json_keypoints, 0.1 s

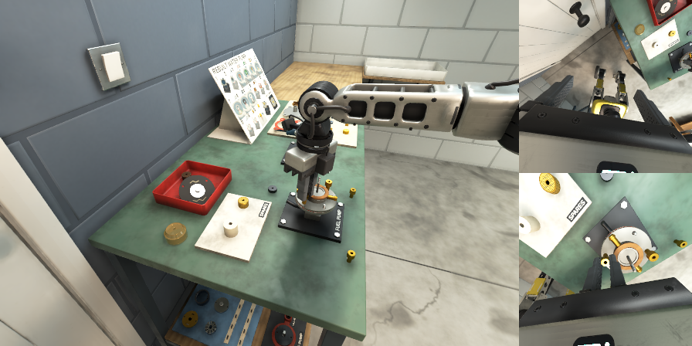R 454 -309 102, 0 0 -100, 30 -95 0, 15. L 380 136 458, 0 0 -100, 0 -100 0, 110. Base. Head -25 36. Camera 119 -37 460, 73 -34 -59, -42 -91 0
{"right": {"points": [454.1, -309.0, 222.0, 448.9, -292.1, 102.0, 459.4, -325.3, 101.9]}, "left": {"points": [379.8, 136.0, 577.5, 380.1, 70.9, 457.6, 379.9, 200.9, 457.4]}, "base": [0.0, 0.0, 0.000], "head": [-0.437, 0.628]}

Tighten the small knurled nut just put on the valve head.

{"right": {"points": [455.0, -309.5, 222.1, 458.3, -294.8, 102.1, 452.0, -323.6, 102.1]}, "left": {"points": [380.2, 135.8, 577.4, 380.4, 70.7, 457.5, 380.3, 200.7, 457.4]}, "base": [-0.1, 0.0, 0.000]}
